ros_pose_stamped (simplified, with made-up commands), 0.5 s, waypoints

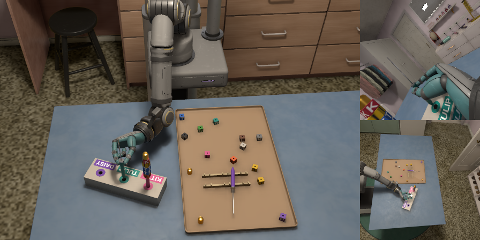R 622 -184 954, 100 -5 0, -5 -100 0, 0, tips 13 31 104, 13 49 106, 6 38 53. Base. Camera 1356 -87 1852, -70 6 -71, 8 100 0
pose: {position: {x: 0.6224, y: -0.1844, z: 0.9538}, orientation: {x: 0.706, y: -0.019, z: 0.708, w: 0.016}}
gripper: {position: 0.0000}
thumb: {thumb_x: 0.0130, thumb_y: 0.0309, thumb_z: 0.1041}
index: {index_x: 0.0132, index_y: 0.0487, index_z: 0.1057}
middle: {middle_x: 0.0058, middle_y: 0.0378, middle_z: 0.0529}
base: {forward: 0.0000, left: 0.0000, turn_left: 0.000}

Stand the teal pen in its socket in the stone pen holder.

pose: {position: {x: 0.6229, y: -0.1847, z: 0.9286}, orientation: {x: 0.715, y: -0.017, z: 0.699, w: 0.019}}
gripper: {position: 0.0005}
thumb: {thumb_x: 0.0137, thumb_y: 0.0432, thumb_z: 0.0996}
index: {index_x: 0.0151, index_y: 0.0352, index_z: 0.1008}
middle: {middle_x: 0.0058, middle_y: 0.0372, middle_z: 0.0534}
